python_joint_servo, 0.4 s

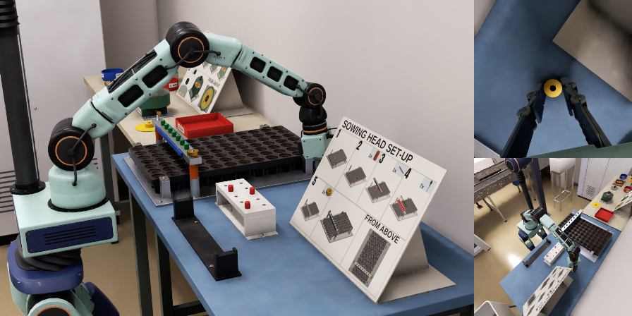R joints 11 47 10 76 -16 50 43, 666 -85 907, 14 -11 -98, -62 -78 0, 31. Torso joints 348. Base. Camera -147 -1669 1656, 31 89 -34, 94 -35 -4
arm.servo_j([0.191, 0.828, 0.166, 1.323, -0.287, 0.869, 0.753])
arm.gripper.move(0.031)
torso.move(0.348)
base.move(0.000, 0.000, 0.000)

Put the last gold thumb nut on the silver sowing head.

arm.servo_j([0.189, 0.800, 0.169, 1.324, -0.281, 0.895, 0.751])
arm.gripper.move(0.000)
